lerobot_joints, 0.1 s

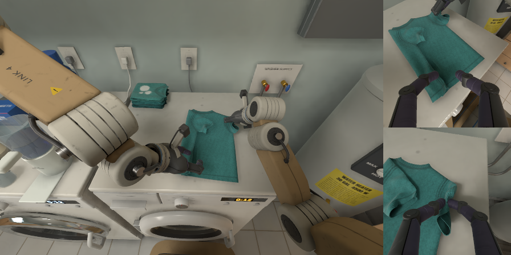R joints 34 -4 -23 96 22 -88 82, 570 -145 48, 64 11 -76, 17 -98 0, 1, tips 0 -10 144, 0 7 144. L joints 114 9 -109 135 -57 -38 -100, 355 13 93, 51 -46 -73, -67 -75 1, 30, tips 0 23 146, 0 -23 147. Torso joints 458. Base. Head 3 46. Camera 106 4 478, 69 4 -72, 5 -100 0
{"right_j1.pos": 34.1, "right_j2.pos": -4.1, "right_j3.pos": -22.8, "right_j4.pos": 95.8, "right_j5.pos": 22.1, "right_j6.pos": -87.7, "right_j7.pos": 82.1, "right_grip.pos": 1, "right_thumb_x.pos": 0.0, "right_thumb_y.pos": -10.0, "right_thumb_z.pos": 144.3, "right_index_x.pos": 0.0, "right_index_y.pos": 7.4, "right_index_z.pos": 143.8, "left_j1.pos": 113.6, "left_j2.pos": 8.9, "left_j3.pos": -109.3, "left_j4.pos": 135.1, "left_j5.pos": -56.6, "left_j6.pos": -38.1, "left_j7.pos": -100.3, "left_grip.pos": 24, "left_thumb_x.pos": 0.0, "left_thumb_y.pos": 23.4, "left_thumb_z.pos": 145.8, "left_index_x.pos": 0.0, "left_index_y.pos": -23.3, "left_index_z.pos": 146.8, "t1.pos": 457.9, "forward.pos": 0.0, "left.pos": 0.0, "turn_left.pos": 0.0, "pan.pos": 2.9, "tilt.pos": 45.8}

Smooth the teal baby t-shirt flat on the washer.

{"right_j1.pos": 37.5, "right_j2.pos": -4.3, "right_j3.pos": -26.2, "right_j4.pos": 94.9, "right_j5.pos": 23.3, "right_j6.pos": -90.1, "right_j7.pos": 84.7, "right_grip.pos": 0, "right_thumb_x.pos": 0.0, "right_thumb_y.pos": -1.4, "right_thumb_z.pos": 140.0, "right_index_x.pos": 0.0, "right_index_y.pos": -4.6, "right_index_z.pos": 138.4, "left_j1.pos": 113.6, "left_j2.pos": 8.9, "left_j3.pos": -109.3, "left_j4.pos": 135.1, "left_j5.pos": -56.6, "left_j6.pos": -38.1, "left_j7.pos": -100.3, "left_grip.pos": 24, "left_thumb_x.pos": 0.0, "left_thumb_y.pos": 23.7, "left_thumb_z.pos": 146.2, "left_index_x.pos": 0.0, "left_index_y.pos": -23.4, "left_index_z.pos": 147.0, "t1.pos": 457.9, "forward.pos": 0.1, "left.pos": -0.3, "turn_left.pos": 0.0, "pan.pos": 2.9, "tilt.pos": 45.8}
